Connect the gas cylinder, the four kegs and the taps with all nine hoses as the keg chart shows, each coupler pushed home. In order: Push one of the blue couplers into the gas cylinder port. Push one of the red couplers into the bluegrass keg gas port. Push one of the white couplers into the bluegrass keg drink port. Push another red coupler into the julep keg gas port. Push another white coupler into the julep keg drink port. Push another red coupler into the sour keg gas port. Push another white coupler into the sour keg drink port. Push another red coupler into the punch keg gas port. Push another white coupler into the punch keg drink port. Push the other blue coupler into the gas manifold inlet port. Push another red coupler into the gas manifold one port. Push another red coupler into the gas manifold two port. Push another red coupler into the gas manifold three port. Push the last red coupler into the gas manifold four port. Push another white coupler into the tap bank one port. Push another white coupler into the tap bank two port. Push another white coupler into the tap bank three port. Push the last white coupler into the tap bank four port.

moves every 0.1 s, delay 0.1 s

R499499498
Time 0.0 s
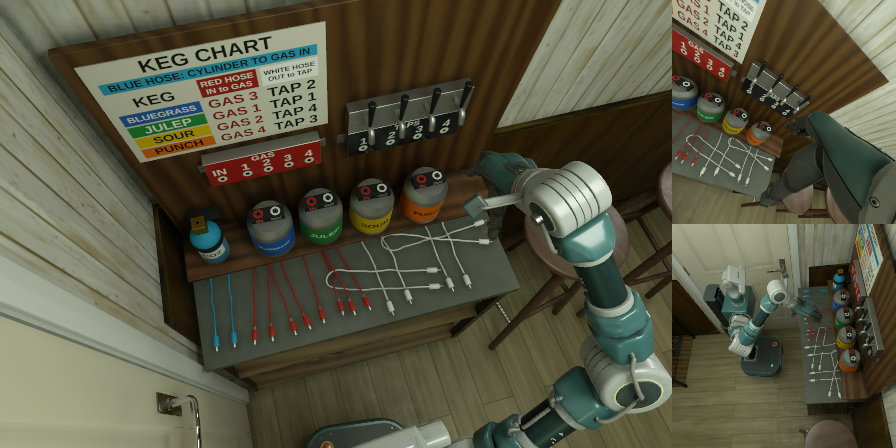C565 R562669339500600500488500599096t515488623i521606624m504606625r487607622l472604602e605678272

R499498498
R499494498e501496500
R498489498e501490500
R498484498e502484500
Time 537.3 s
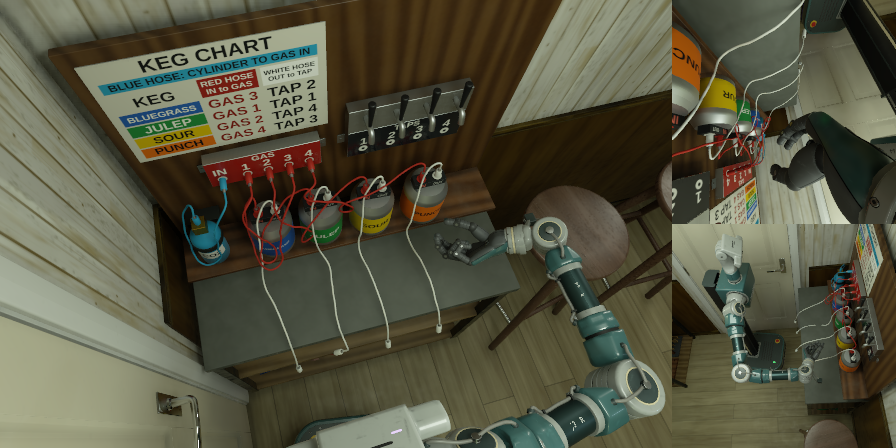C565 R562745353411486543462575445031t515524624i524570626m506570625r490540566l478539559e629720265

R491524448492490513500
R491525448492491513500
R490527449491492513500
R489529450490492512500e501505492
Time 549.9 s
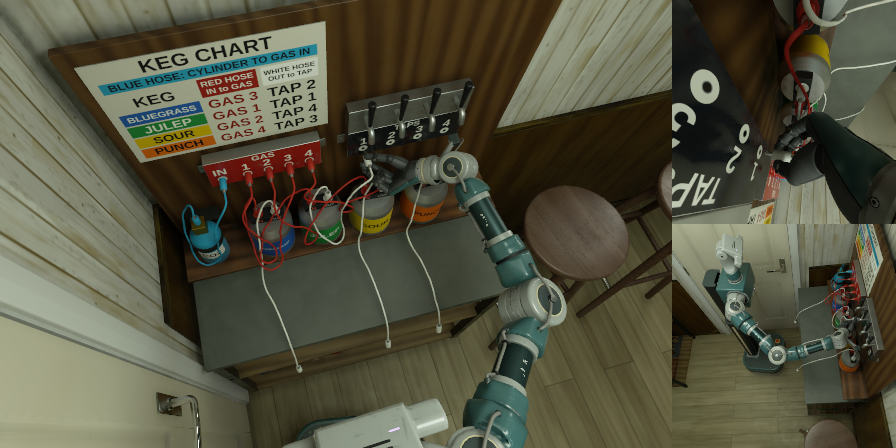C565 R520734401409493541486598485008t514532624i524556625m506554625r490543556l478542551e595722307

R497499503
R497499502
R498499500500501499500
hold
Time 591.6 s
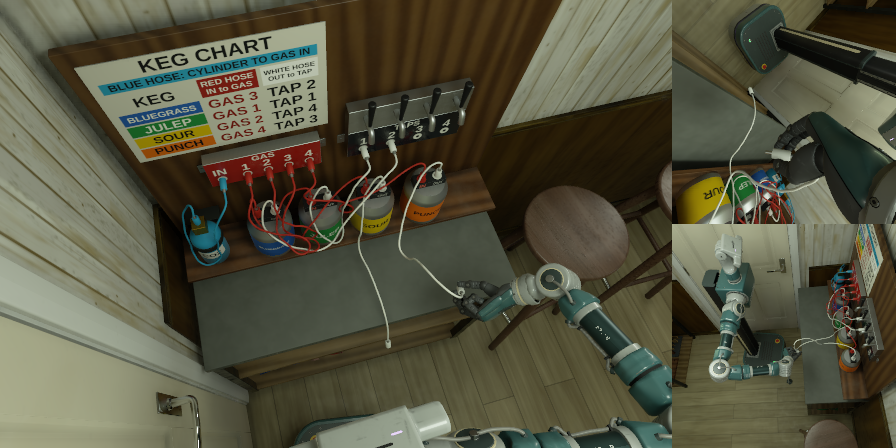C565 R573758330429543557475560424008t515534624i525558626m507556625r490543556l478542551e636697248

R494475520516489497500
R494476522516490497500
R493477523516489497500
R493479526516489497500
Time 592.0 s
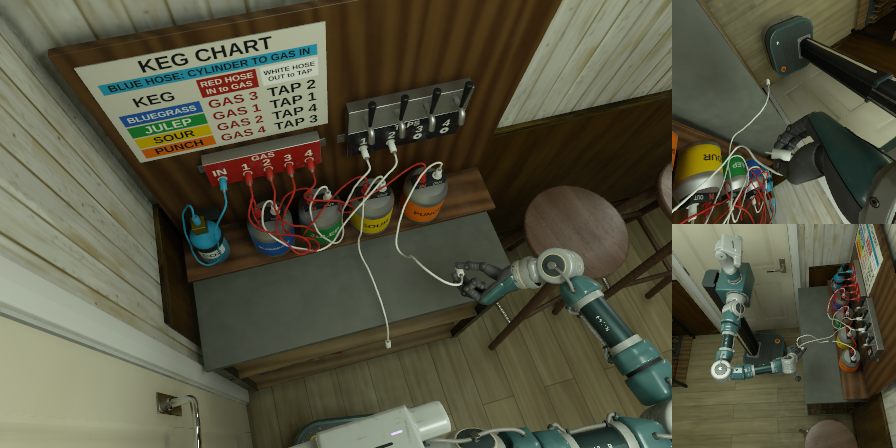C565 R571748338423534554490577437008t515534624i525558626m507556625r490543556l478542551e635702253

R493481529516489497500
R492482531516489497500
R491483532516489497500e490518527
R491484534516490497500
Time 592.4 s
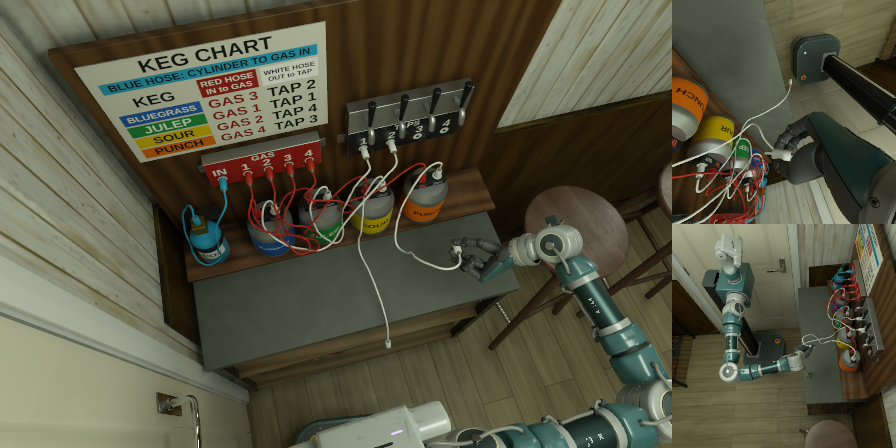C565 R568739352415525546504590457008t514534624i525558626m507556625r490543556l478542551e632711263

R491484536516490496500t504512496m499495498
R491485538516489496500t504513496i497490496
R490485540516489497500t504515495i497489496m499494497
R489487544515490497500t504517494i497488495m500494497
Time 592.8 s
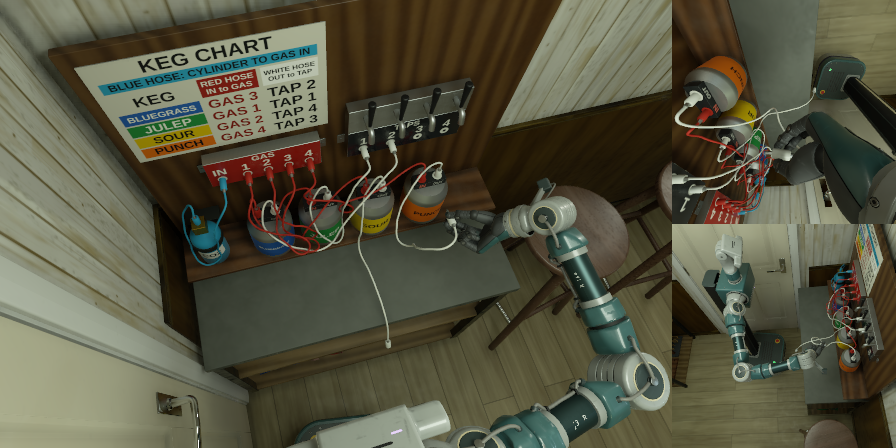C565 R565733368409521537514597480008t515534624i524558626m506555625r490543556l478542551e625717277

R488490547514491497500t504518494m500494497
R486497548510494498500
R486503547506497499500
R486506546
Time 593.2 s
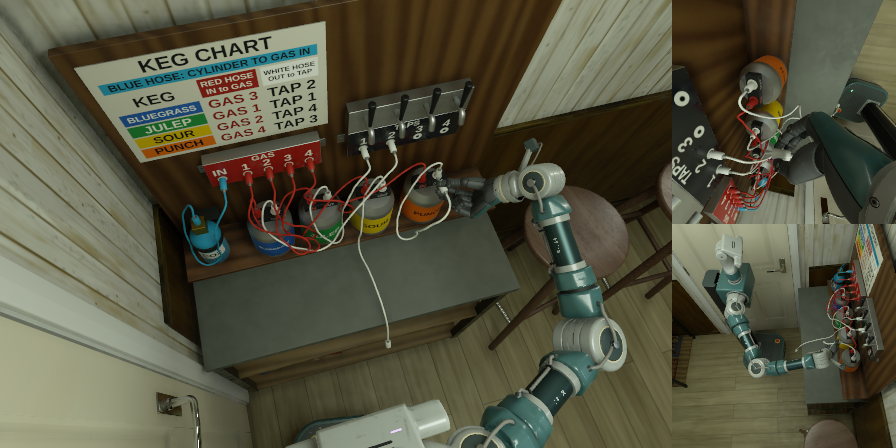C565 R561731385406519530518598495007t515534624i524558625m507555625r490543556l478542551e611719295

R487506545
R488504539
R490502530
R495500516
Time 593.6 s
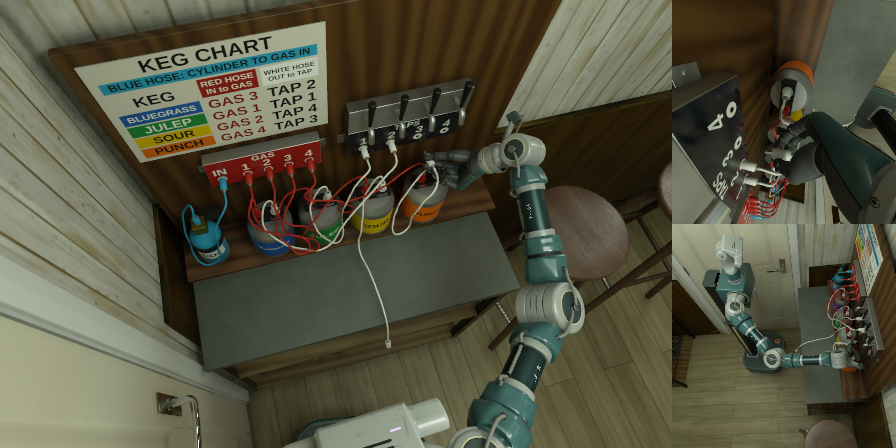C565 R556733403406518529518598496007t515534624i524558625m507555625r490543556l478542551e596715308

hold
Rt504515495i498489496m499495498
Rt504512497i498490497m499497499
R499500499500501499500
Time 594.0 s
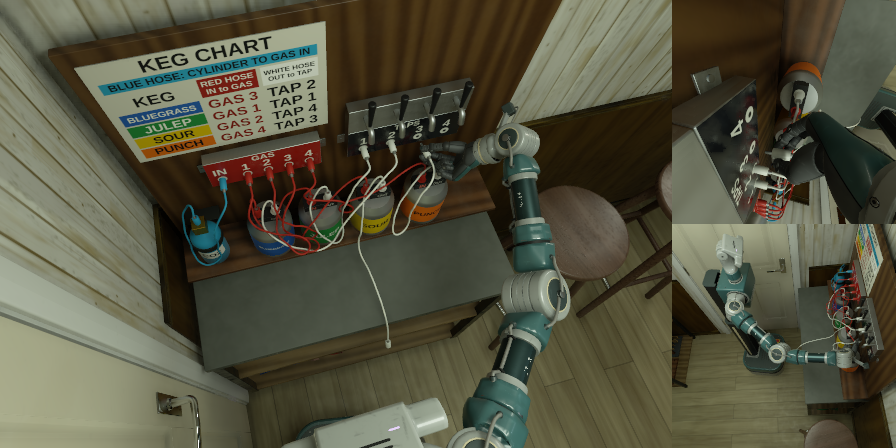C565 R556733406406518530518598496007t515534624i524558626m506555625r490543556l478542551e595714309

R498500499
Ri498489496
hold
hold
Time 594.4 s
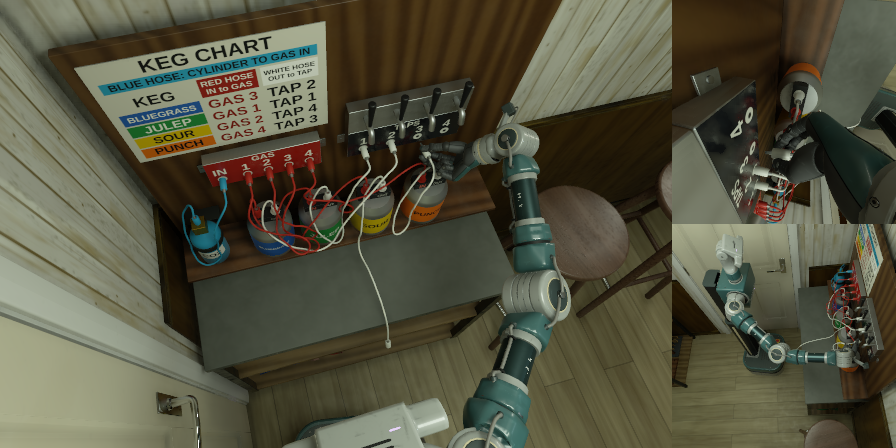C565 R555734406407519531519598496008t515534624i525558626m506556625r490543556l478542551e594714309

hold
Rt501514496i498491497m500494497
hold
hold
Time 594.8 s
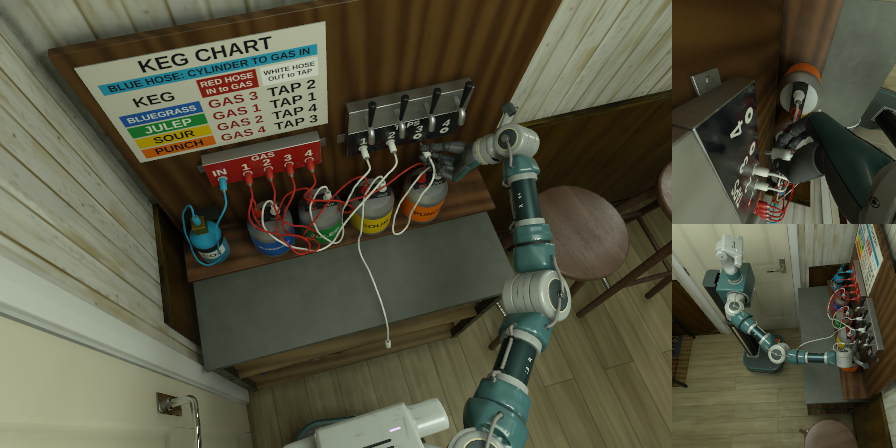C565 R556734406407519531519598496007t514535624i525558626m506555625r490543556l478542551e595714309

R496499501500505500500
R493499504499510499500
R492500507499511499500
R493500507500508499500
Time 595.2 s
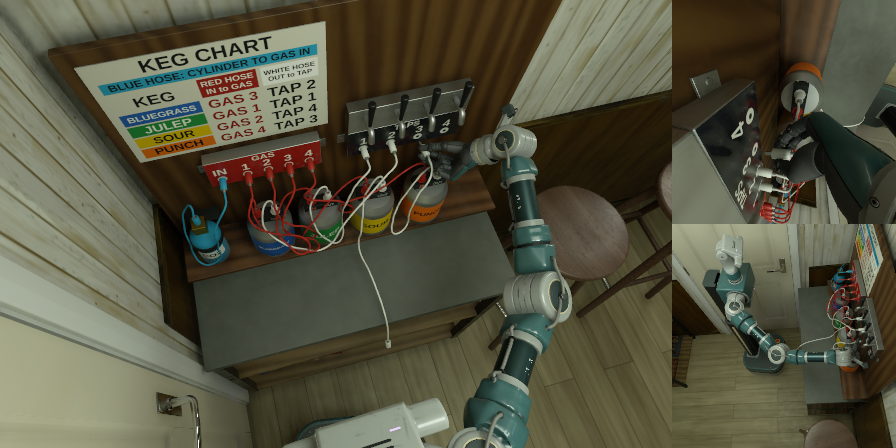C565 R554734409411520540519598493007t514535624i525558626m506555625r490543556l478542551e595715309

R495500504
R498499501
hold
hold
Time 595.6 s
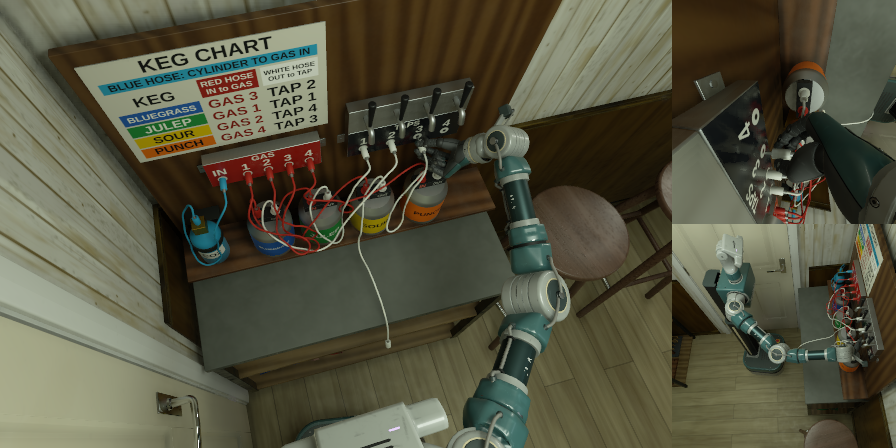C565 R553734411412521543519598492007t513535624i525558626m506555625r490543556l478542551e594715309

hold
hold
R498499497
hold
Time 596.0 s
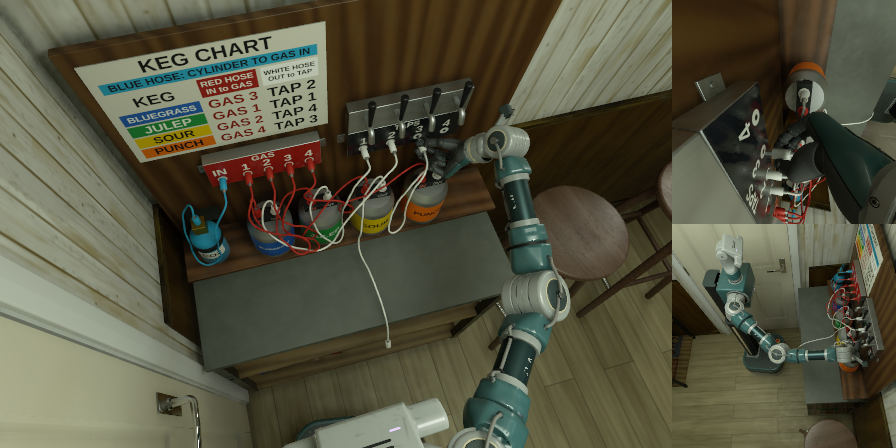C565 R553734411412521543519598492006t513535624i525558626m506555625r490543556l478542551e595715309

hold
R499500498
hold
hold
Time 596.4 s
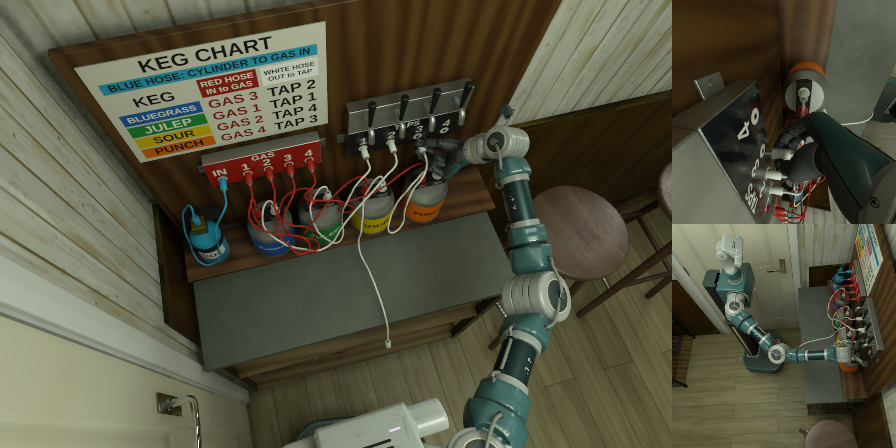C565 R553734410412521543519598492006t513535624i525558626m506555625r490543556l478542551e595715309

hold
hold
hold
hold
hold
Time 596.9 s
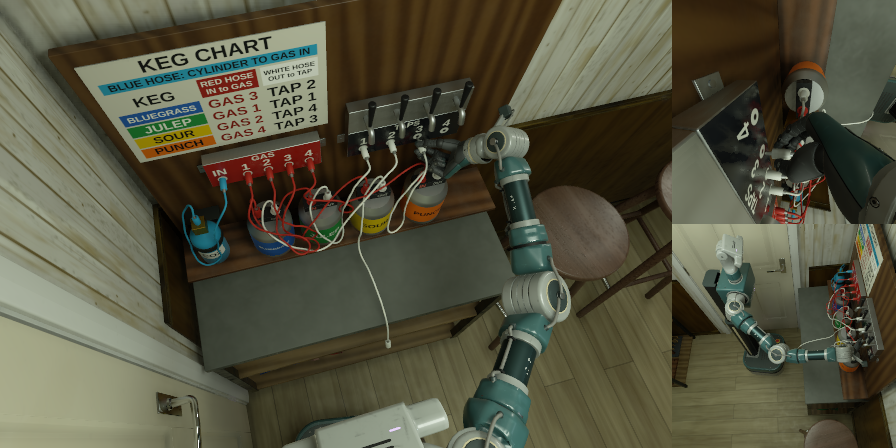C565 R553734410412521543519598492006t513535624i525558626m506555625r490543556l478542551e595715309

hold
hold
hold
hold
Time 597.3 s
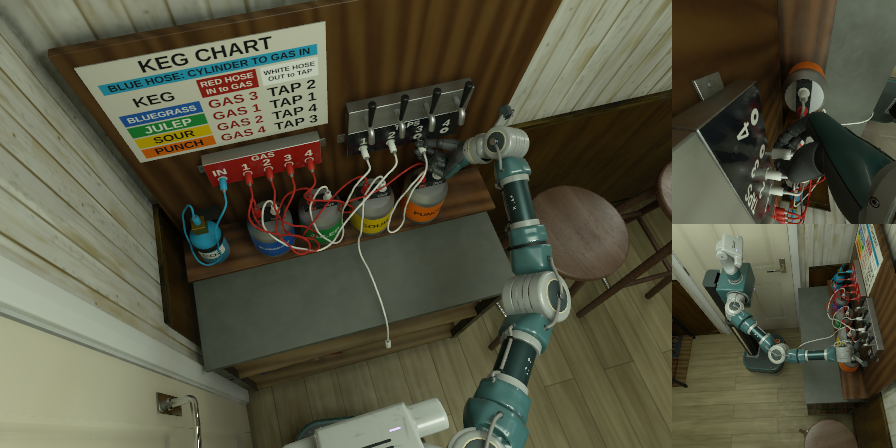C565 R553734410412521543519598492005t513536624i525558626m506554624r490543556l478542551e595715309

Rt501505498i499496499m500499500
Rt501504498i499497499m500498499
R499498499496502499500t500496502i500501501m500501502r500497510l501497509
R499497501492504497500t500498502i500498501m500499502
